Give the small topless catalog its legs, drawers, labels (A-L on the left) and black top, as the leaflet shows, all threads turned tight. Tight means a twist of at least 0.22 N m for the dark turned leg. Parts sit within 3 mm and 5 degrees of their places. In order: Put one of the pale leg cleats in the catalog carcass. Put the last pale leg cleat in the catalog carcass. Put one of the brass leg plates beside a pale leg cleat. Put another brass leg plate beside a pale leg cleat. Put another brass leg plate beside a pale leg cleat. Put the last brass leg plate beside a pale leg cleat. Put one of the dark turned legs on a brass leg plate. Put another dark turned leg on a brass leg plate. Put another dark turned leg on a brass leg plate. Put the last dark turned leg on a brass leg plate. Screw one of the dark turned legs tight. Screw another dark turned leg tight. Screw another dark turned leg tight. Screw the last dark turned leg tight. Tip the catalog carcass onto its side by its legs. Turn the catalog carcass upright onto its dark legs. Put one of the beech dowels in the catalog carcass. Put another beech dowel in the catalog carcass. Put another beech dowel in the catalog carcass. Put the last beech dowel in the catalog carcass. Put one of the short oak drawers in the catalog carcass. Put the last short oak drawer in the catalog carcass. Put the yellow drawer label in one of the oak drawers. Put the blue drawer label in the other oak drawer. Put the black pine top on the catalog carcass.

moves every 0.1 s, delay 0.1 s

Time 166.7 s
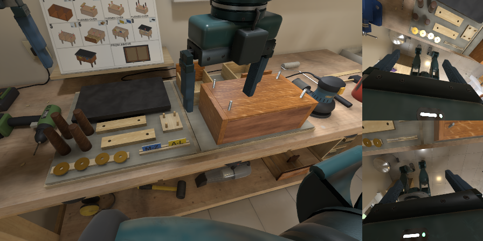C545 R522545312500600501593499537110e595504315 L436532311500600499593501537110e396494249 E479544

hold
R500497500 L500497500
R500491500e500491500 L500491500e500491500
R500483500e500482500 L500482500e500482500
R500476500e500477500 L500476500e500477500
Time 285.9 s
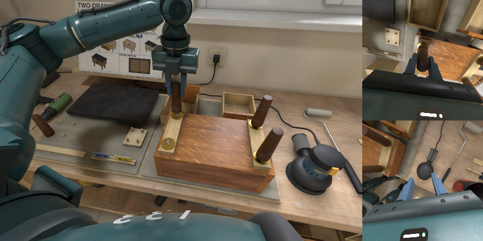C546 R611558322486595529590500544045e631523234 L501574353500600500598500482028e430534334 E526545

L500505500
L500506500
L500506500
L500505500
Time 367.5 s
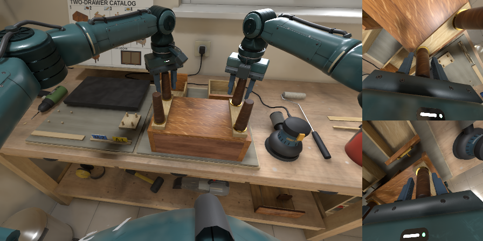C546 R553586370499600502592502462046e587536302 L492587376501600500414501449046e440532320 E508545

R500502500500444500500e500498500 L500502500500471500500e500501500
R500502500500444500500 L500503500500471500500e502499501
R500501500500444500500 L500503500500472500500
R500502500500444500500 L500502500500472500500
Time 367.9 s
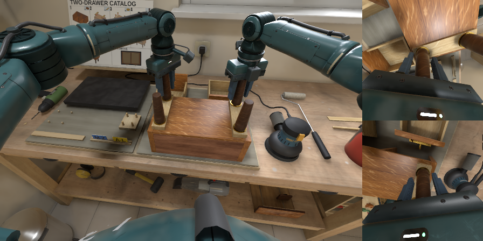C546 R553587370499600501591501541046e587536302 L492588376501600500442501418046e440532320 E508545

R500503500500445500500 L500502500500474500500
R500503500501449500500e501499500 L500502500500477500500e500500500
R500501500501466500500 L500501500500485500500
R500500500500484500500 L500500500500492500500
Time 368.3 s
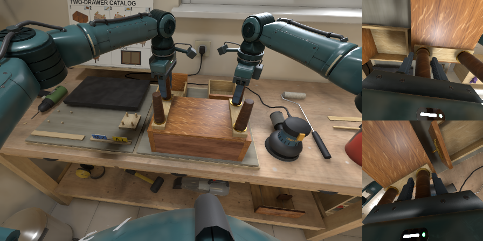C546 R552588370499600501535499594046e587536302 L492589376501600500477500403046e440532320 E508545

R500500500500493500500 L500500500500496500500
R500501500500494500500 L500501500500497500500
R500500500500494500500 L500501500500497500500
R500500500500495500460 L500500500500498500460
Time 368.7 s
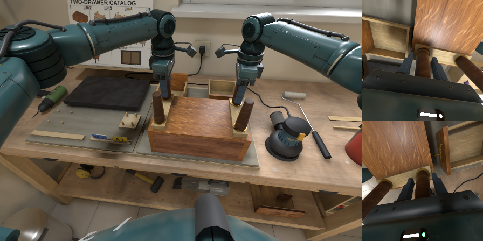C546 R553588370499600502517499598046e588536302 L492589376501600500486500401046e440532320 E508545

R500500500500497500460 L500500500500499500460
R500500500500499500460 L500500500500499500460
R500500500500500500467 L500500500500500500465
hold
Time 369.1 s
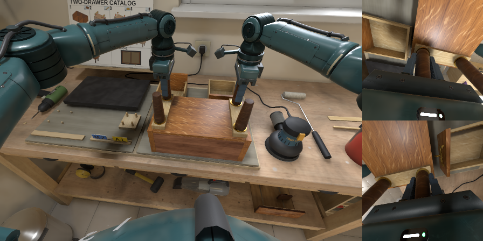C546 R553588370499600502512499599032e588536302 L492589376501600500488500401032e440532320 E508545

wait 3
R500494499 L500494499
R500487498502500499500 L500487498502500500500
R499480492507500499500 L499480492507500499500
R498476485512501499500 L498476485512500499500
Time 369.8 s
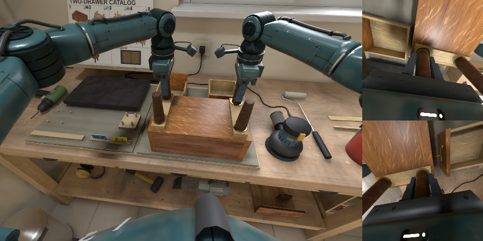C546 R552587369499600503512497599032e589535301 L492587375501600502488502401031e439531320 E508545

R498473479515501498500 L497475479515500498500e465481490
R497473478516500498500 L497473477516500498500
R497476477516500498500 L497476476516501498500
R497480477517500498500 L497479476516501498500
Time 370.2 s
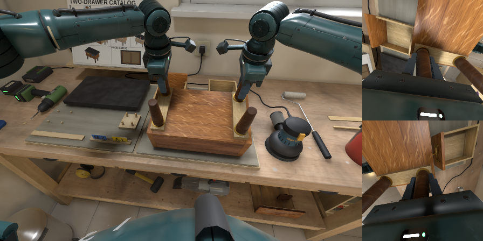C546 R551578362502597526512474596032e602531294 L491578369504597525489525404032e424524315 E508545

R498483478517500498500e520492484 L497483477516501498500
R498484479517500498500e517491485 L497485478516501498500
R498487480517500498500 L497488479515501498500
R498489481517500498500 L497490481516501498500
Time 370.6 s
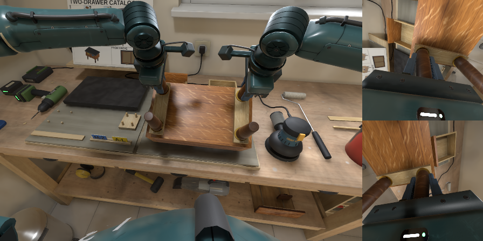C546 R550571353505586550511449586032e612528287 L490572360507587549490550414031e414521310 E508545

R498492482517500498500 L498493482516501498500
R498494483518500498500 L498495483517501498500
R498497485518499498500 L497498484518501498500
R498499486518499497500 L498500486518501498500e499507500
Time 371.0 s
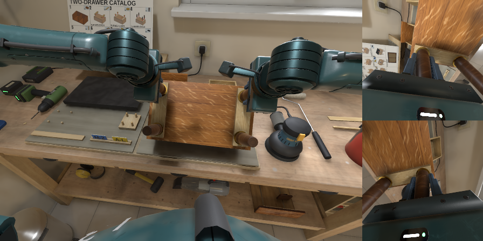C546 R549569346508570571510429569031e616529283 L489569352510571570492570429031e409521307 E508545

R499501488518500497500 L498501488518501499500e503509503
R499503489519500498500 L499503489518500499500e506511505
R499506491519500497500 L499506490519500498500e509515507
R499508493519500497500 L499508492519500498500e511519508
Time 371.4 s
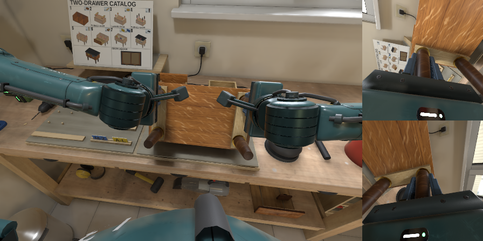C546 R549571341509549587507413548031e617535283 L488571347512550586495586450031e409526309 E508545

R499508495520500497500 L499509495519500498500
R499512496520500498500 L499513496519501498500
R499513498520500498500 L500514498520500498500
R500515499520500498500 L500515498520500498500e512538504
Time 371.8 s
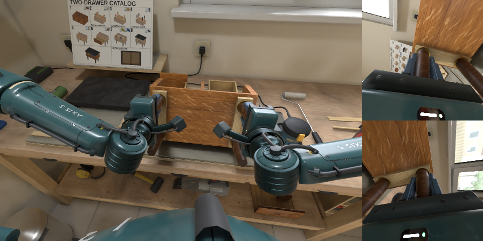C546 R548577339511524597503403524031e615544285 L488577345514526596499597474031e413536312 E508545

R500515500518500498500 L500516499517500498500e508541499
R499514500515500498500e493527499 L500516500514500499500e505537496
R499510499510500499500e496525495 L500511499509500499500e503525495
R499508498e499519494 L501509498e501519496
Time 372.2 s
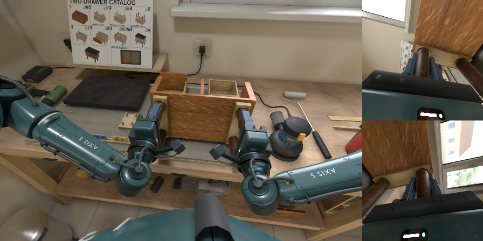C546 R548584339511501599500400501031e611555286 L488584345513502599503600498031e416551312 E508545

R499503499e500513495 L501504499e500512496
R499505500503500501500e500511496 L501505500502501501500e500510496
R500504501 L501504501
hold
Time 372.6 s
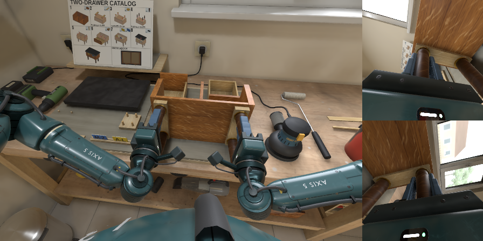C545 R548587339511497599499400497031e611561285 L488588345513499599503600501031e415557311 E508545

L501501501499500501500
hold
R500502501499499501521 L501502501500500501521
hold
hold
